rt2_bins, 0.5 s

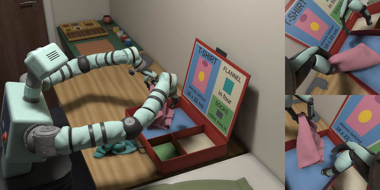R 693 -52 933, -28 21 -94, 92 34 -20, 60, tips 13 3 104, 17 76 106, 4 76 105. L 685 104 953, 0 0 -100, -94 35 0, 4, tips 13 -31 103, 18 -47 104, 2 -47 104. Base. Camera 44 -1393 1882, 32 80 -51, 93 -38 -2

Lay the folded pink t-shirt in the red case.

0 131 153 114 157 165 128 64 128 128 128 128 128 128 128 128 128 128 128 128 128 128 128 255 128 127 127 128 130 128 129 130 128 128 128 128
